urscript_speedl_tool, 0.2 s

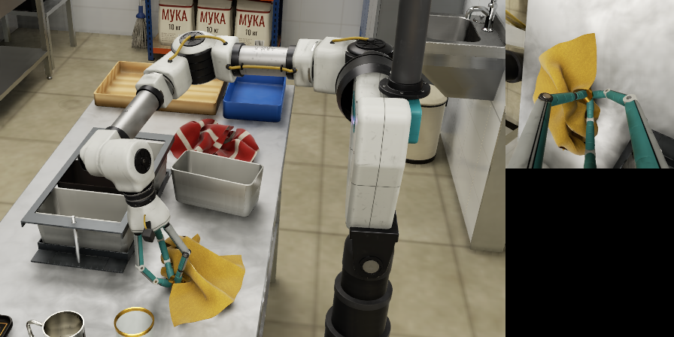R -138 911 1063, 26 97 -2, -91 25 34, 5, tips 0 -10 199, 7 5 198, -7 5 199. Base. Camera 926, 2 51 86, 100 -3 0

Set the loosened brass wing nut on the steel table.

speedl(in_tool([0.000, 0.000, 0.000, 0.00, 0.00, 0.00]), a=5)
rq_move(255)
set_thumb([0.000, 0.000, 0.000])
set_index([0.000, 0.000, 0.000])
set_middle([0.000, 0.000, 0.000])
set_base([0.000, 0.000, 0.00])
